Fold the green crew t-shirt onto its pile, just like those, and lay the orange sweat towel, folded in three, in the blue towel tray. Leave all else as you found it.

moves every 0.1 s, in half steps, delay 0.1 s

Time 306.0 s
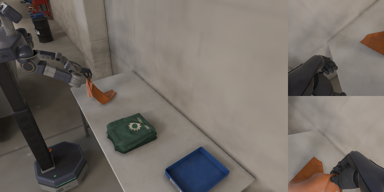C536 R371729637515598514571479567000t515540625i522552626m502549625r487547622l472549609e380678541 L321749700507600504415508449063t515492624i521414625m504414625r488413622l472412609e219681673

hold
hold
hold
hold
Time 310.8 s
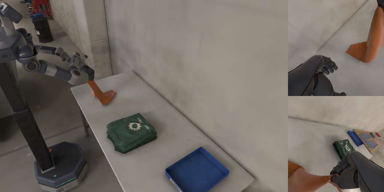C536 R381726627506600499594495465000t514540625i522552626m502549625r487547622l472549609e369685561 L331731679500600500406501466063t515492624i521414625m504414625r488413622l472412609e228674683

R493484489501470496500 L501480493501494498500
R492484491501470496500e517492472 L501480493501494498500
R492482491501470496500e518488474 L501480493500494500500
R493480489499470494500 L502478494500494500500
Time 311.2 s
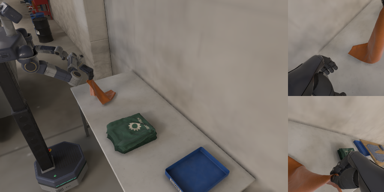C536 R380722626509600501599491487000t514540625i522552626m502549625r487547622l472549609e373683555 L331727678501600500408502461063t515492624i521414625m504414625r488413622l472412609e228675683

R493482489499470494500 L502480494501494498500
R493482489501470496500 L501480493501494498500
R492482491501470496500 L501480493501494498500
R493482489501470496500 L502480491501494498500e509496507
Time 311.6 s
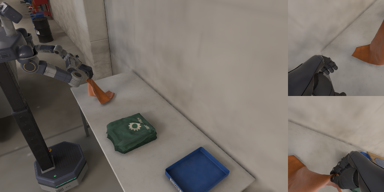C536 R379719624512599503599488508000t514540625i522552626m502549625r487547622l472549609e376682548 L331724678502600501409503458063t515492624i521414625m504414625r488413622l472412609e229676683

R493482489501470496500 L502480491501496498500
R493482489501470496500e514484465 L501480493501496498500
R493484489501470496500e514482465 L501480493501494498500
R493484489501470496500e513482464 L501480493500494500500
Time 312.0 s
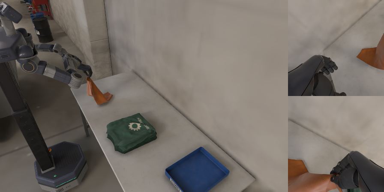C536 R377715623515599507593484533000t515541625i522552626m502549625r487547622l472549609e379679540 L332719677504600502412504454063t515492624i521414625m504414625r488413622l472412609e230675684

R493482489501470496500 L502480491500494500500
R492482491501472496500 L502480494501494498500
R492486491501476496500 L502482494501496498500
R493488492501480496500 L499486494500496500500
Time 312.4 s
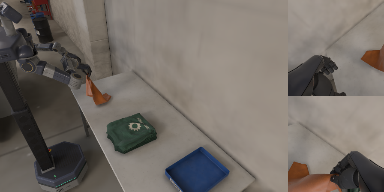C536 R376712621516598510585481549000t515541625i522552626m502549625r487547622l472549609e381676532 L333715676504600502413505450063t515492624i521414625m504414625r488413622l472412609e233675685

R495490493501484498500 L499490494
R498494496
R500496497500496500500 L500496497501500498500
R500498497 L498498499
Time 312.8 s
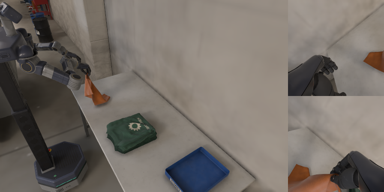C536 R376710621516598512579480557000t515541625i522552626m502549625r487547622l472549609e381675529 L333714675504600502414505449063t515492624i521414625m504414625r488413622l472412609e233675685

hold
hold
hold
hold
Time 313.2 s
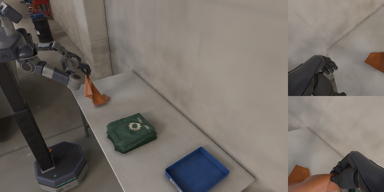C536 R376710621517598512579480558000t515541625i522552626m502549625r487547622l472549609e382675529 L333714675505600503414505449063t515492624i521414625m504414625r488413622l472412609e233676685

hold
hold
hold
hold
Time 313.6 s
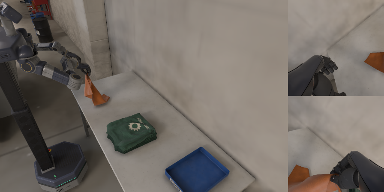C536 R376710621516598512579480558000t515541625i522552626m502549625r487547622l472549609e382675529 L333714675505600503414505449063t515492624i521414625m504414625r488413622l472412609e233676685

B500498501
B499491505
B499480511
B499468518
B499458523
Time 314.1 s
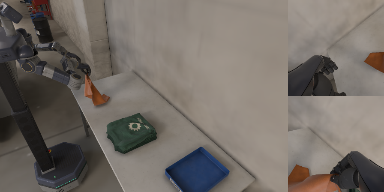C536 R377710618516598512577480560000t515541625i522552626m502549625r487547622l472549609e386675525 L332714672505600502416505446063t515492624i521414625m504414625r488413622l472412609e234676677

B498450528
B498444531
B498440533
B499438534
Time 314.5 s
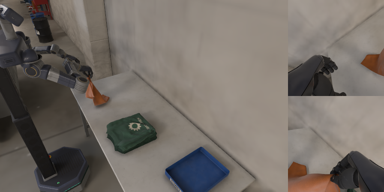C536 R385710605515598514571479567000t515541625i522552626m502549625r487547622l472549609e402675515 L336713654504600503421505439063t515492624i521414625m504414625r488413622l472412609e236676652

B499440534
B499443532
B498449528
B498457524
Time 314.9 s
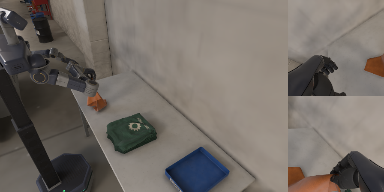C536 R393710596513598515565480573000t515541625i522552626m502549625r487547622l472549609e419675507 L339714640504600504427505432063t515492624i521414625m504414625r488413622l472412609e240676627

B499467519
B499477513
B499489506
hold
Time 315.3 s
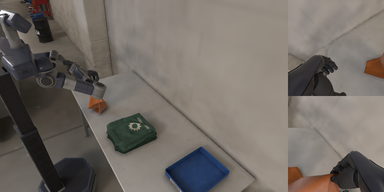C536 R398710590512598516561479576000t515541625i522552626m502549625r487547622l472549609e427675504 L342713631503600504430505428063t515492624i521414625m504414625r488413622l472412609e243675616

hold
hold
hold
hold
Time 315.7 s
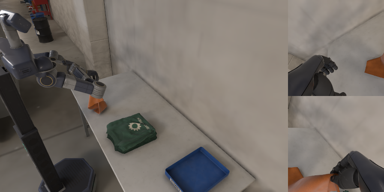C536 R396710591513598516561480576000t515541625i522552626m502549625r487547622l472549609e426675504 L341714633504600504431505428063t515492624i521414625m504414625r488413622l472412609e242675616

hold
hold
hold
hold
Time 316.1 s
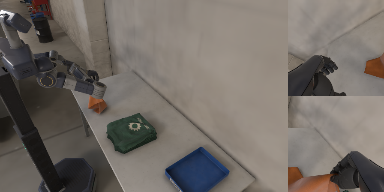C536 R397710591513598516561480576000t515541625i522552626m502549625r487547622l472549609e426675503 L342714632504600504430505428063t515492624i521414625m504414625r488413622l472412609e243676616

hold
hold
L500500497
R501506496e500508500 L500506497e502508501
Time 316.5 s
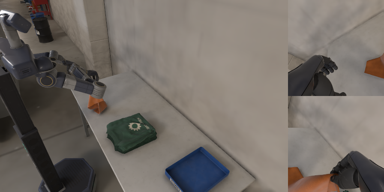C536 R397710591513598516561480576000t515541625i522552626m502549625r487547622l472549609e426675503 L341714632504600504430505428063t515492624i521414625m504414625r488413622l472412609e243676616

R500518497e500520500 L500518497e503520502
R500532497e500532500 L500532497e503534502
R498542499e500542500 L500542497e502542501
R500552497e498548499 L500550497e501548498
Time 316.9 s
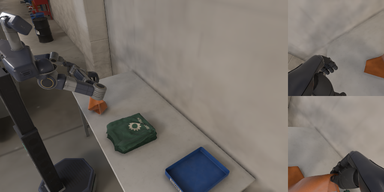C536 R397717591513598516561480576000t515541625i522552626m502549625r487547622l472549609e426681503 L341721632504600504430505428063t515492624i521414625m504414625r488413622l472412609e243682616

R500552497e497548498 L498552499e500548497
R500544497e498544499 L498546496e501544498
R498540496e500540500 L498540496e502542501
R498538496e500540500 L500538497e503542502
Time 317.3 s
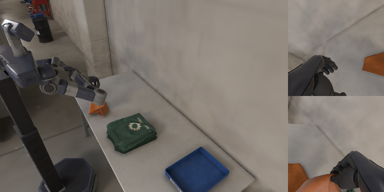C536 R397728591513598516561479576000t515541625i522552626m502549625r487547622l472549609e426691503 L341731632504600504430505428063t515492624i521414625m504414625r488413622l472412609e242692615

R498538496e500540500 L500538497e503540502
R498538499e500540500 L500538497e503540502
R498538499e500540500 L500538497e502540501
R500538497e500540500 L500538497e502540501
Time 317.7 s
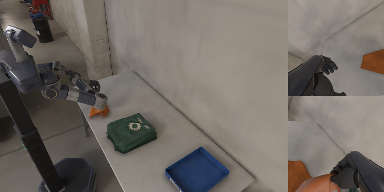C536 R397737591513598516561480576000t515541625i522552626m502549625r487547622l472549609e426700503 L341740632504600504430505428063t515492624i521414625m504414625r488413622l472412609e242701615

R500538497e500540500 L500538497e502540501
R500536497e502538501 L498536499e503538502
R500536497e502538501 L498534499e502538504
R500530497e503536502 L500530497e502536507
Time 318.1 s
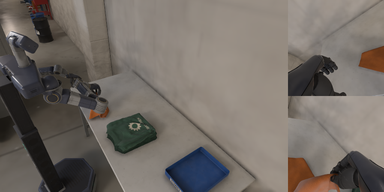C536 R397744591513598516561480576000t515541625i522552626m502549625r487547622l472549609e426709503 L341748632504600504430505428063t515492624i521414625m504414625r488413622l472412609e242710615

R500518497e502524504 L500518497e503524505
hold
hold
hold
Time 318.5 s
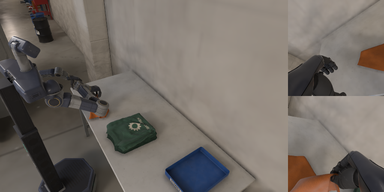C536 R397747591513598516561480576000t515541625i522552626m502549625r487547622l472549609e427712504 L341751632504600504430505428063t515492624i521414625m504414625r488413622l472412609e243713616

hold
hold
hold
hold
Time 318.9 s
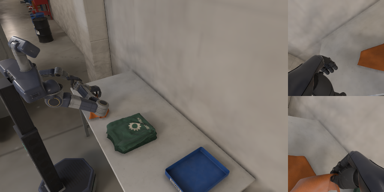C536 R397748591513598516561480576000t515541625i522552626m502549625r487547622l472549609e426712503 L341751632504600504430505428063t515492624i521414625m504414625r488413622l472412609e243713616

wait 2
R498498499 L500498497
R498488499e500490500 L500490497e502490501
R500474497e500476500 L500474497e502476501
R500460497e500464500 L500460497e502464501
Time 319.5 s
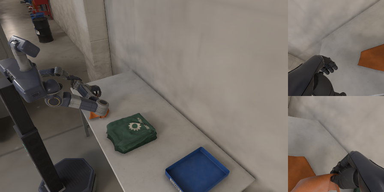C536 R397744591513598516561480576000t515541625i522552626m502549625r487547622l472549609e426709504 L341747632504600504430505428063t515492624i521414625m504414625r488413622l472412609e243710616

R498450496e502456501 L500450497e502456504
R498448496e502454501 L500448497e503454505
R500456497e500458500 L500454497e503458502
R501458498e500458500 L500458497e502460501
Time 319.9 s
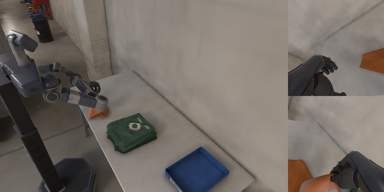C536 R397733591513598516561480576000t515541625i522552626m502549625r487547622l472549609e427700504 L341737632504600504430505428063t515492624i521414625m504414625r488413622l472412609e243701617

R500458497e500458500 L500458497e502458501
R500458497e500458500 L500458497e502458501
R500458497e500460500 L500458497e502460501
R500460497e500460500 L498460499e500462500
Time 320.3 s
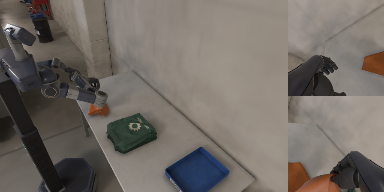C536 R397724591513598516561480576000t515541625i522552626m502549625r487547622l472549609e427691504 L341727632504600504430505428063t515492624i521414625m504414625r488413622l472412609e243691617

R500466497e498462499 L498466499e501462498
R500478497e498468496 L500478497e500470497
hold
L498498496
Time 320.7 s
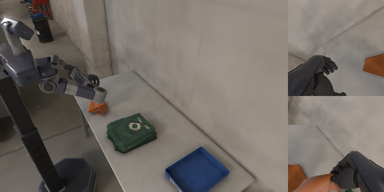C536 R397720591513598516561480576000t515541625i522552626m502549625r487547622l472549609e426684503 L341724632504600504430505428063t515492624i521414625m504414625r488413622l472412609e243685616

hold
R498496499
hold
hold
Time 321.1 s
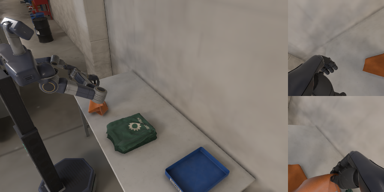C536 R397720591513598516561480576000t515541625i522552626m502549625r487547622l472549609e426685504 L341724632504600504430505428063t515492624i521414625m504414625r488413622l472412609e243686616

hold
hold
hold
R500498497
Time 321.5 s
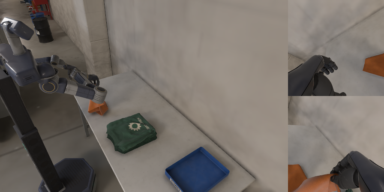C536 R397720591513598516561480576000t515541625i522552626m502549625r487547622l472549609e426685504 L341724632504600504430505428063t515492624i521414625m504414625r488413622l472412609e242686616

hold
hold
hold
hold
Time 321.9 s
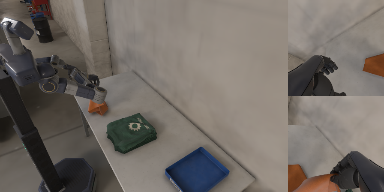C536 R397720591513598516561480576000t515541625i522552626m502549625r487547622l472549609e426685504 L341724632504600504430505428063t515492624i521414625m504414625r488413622l472412609e243686616

hold
R497488500501502498500 L495500503500502500500
R493476505 L491502508501504498500
R491464508502504497500 L485504513501508498500
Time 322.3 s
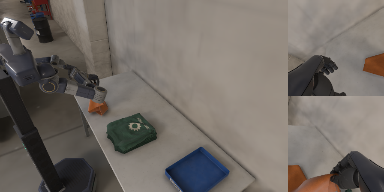C536 R396718592514598516562479576000t515541625i522552626m502549625r487547622l472549609e426684506 L341724633504600504429506429063t515492624i521414625m504414625r488413622l472412609e241685615

R489454511502506497500 L481504518501510498500
R486448515504508498500 L478504521501510498500
R486446515505508497500e495474549 L477506523502512497500
R486444515504508495500 L477506523502512497500
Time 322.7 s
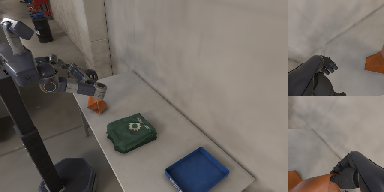C536 R394707595517597518566475571000t515541625i522552626m502549625r487547622l472549609e425680515 L336726639506600505424507436063t515492624i521414625m504414625r488413622l472412609e234682611

R488442516504508495500 L477506523502512497500
R488444516504508495500 L477506523501512498500
R488444516504508495500 L476506521501512498500
R486442515504508495500e487464546 L476506521501512498500e482466494
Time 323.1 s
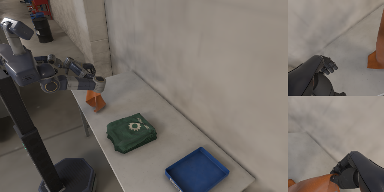C536 R391695599521596520569471566000t515541625i522552626m502549625r487547622l472549609e422675526 L331727644508600505418509443063t515492624i521414625m504414625r488413622l472412609e229676608

R486444515504508495500e487462543 L477506523502512497500e484464498
R489444514505508497500e484466540 L478506521502512497500e488470499
R489444514505508497500e479468540 L478506521501512498500
R486444515504508495500e480464538 L478506521501512498500
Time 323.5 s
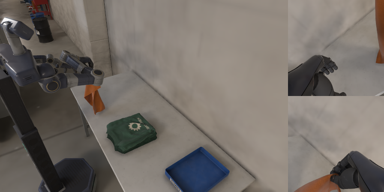C536 R388681604526594521572467561000t515541625i522552626m502549625r487547622l472549609e419667535 L326729650510599505413511452063t515492624i521414625m504414625r488413622l472412609e226669607

R487444513504508495500e479454537 L477506523502512497500
R489448511505508497500e487440526 L478506521502512497500
R490454510504506498500e491434518 L481504518501510498500
R491462508502504497500e494440511 L486502512501508498500
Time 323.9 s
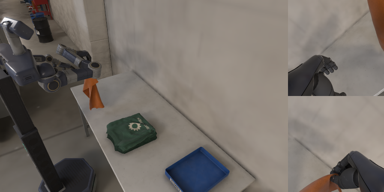C536 R386672607529593522574464556000t515541625i522552626m502549625r487547622l472549609e416654541 L322731655512599506410513459063t515492624i521414625m504414625r488413622l472412609e225667606

R493472505501504498500e494458508 L491500508501506498500
R497484500e493474505 L495500503
hold
R501496496
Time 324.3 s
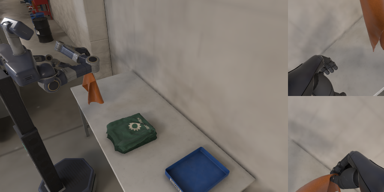C536 R385668608530593522575463555000t515541625i522552626m502549625r487547622l472549609e415648542 L320731657513599506409514461063t515492624i521414625m504414625r488413622l472412609e225669605

hold
L501498496
hold
hold
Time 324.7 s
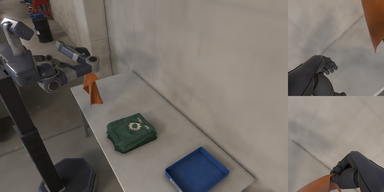C536 R386668608530593522575463555000t515541625i522552626m502549625r487547622l472549609e415648542 L321731657513599506409514461063t515492624i521414625m504414625r488413622l472412609e224669605

hold
hold
hold
hold
